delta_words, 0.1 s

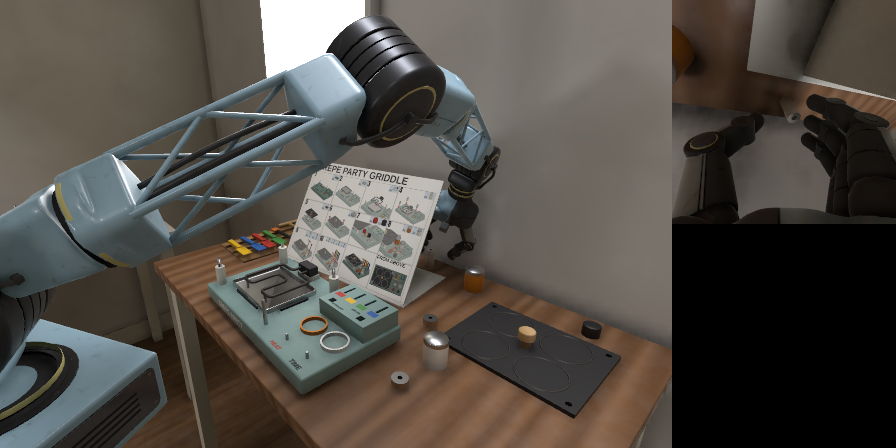R 262 419 958, -13 92 38, -84 -31 45, 54, tips 0 -40 176, 30 38 178, 0 38 178, -30 38 178. Base. Camera 484, -1 34 94, 100 3 0

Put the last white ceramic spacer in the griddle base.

R left 10 down 1 away 9 tipnear 2 ccw 1 tipright 1t500500500i500499500m500500500r500500501 B500500500
